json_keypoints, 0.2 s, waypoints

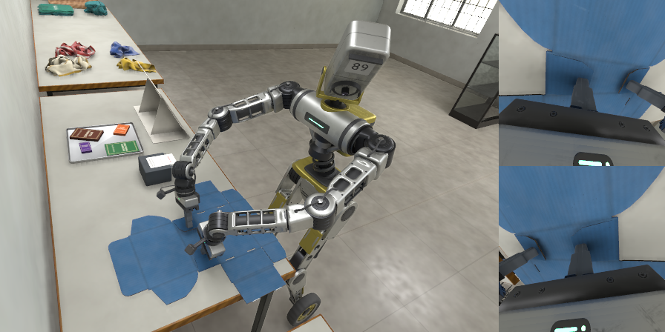R 550 -79 24, 3 34 -94, -6 -94 -34, 0. L 557 52 24, -1 -34 -94, -5 -94 34, 0. Base. Camera 922 635 892, -53 -62 -58, -82 56 14
{"right": {"points": [546.7, -119.3, 136.8, 550.5, -69.5, 27.3, 549.3, -88.3, 20.5]}, "left": {"points": [558.3, 93.1, 136.6, 556.1, 42.9, 27.1, 557.2, 61.7, 20.3]}, "base": [0.0, 0.0, 0.000]}

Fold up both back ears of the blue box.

{"right": {"points": [546.7, -125.8, 152.8, 550.3, -75.8, 43.3, 549.1, -94.6, 36.5]}, "left": {"points": [559.1, 99.5, 151.5, 556.4, 49.3, 42.1, 557.4, 68.1, 35.3]}, "base": [0.1, -0.1, 0.000]}
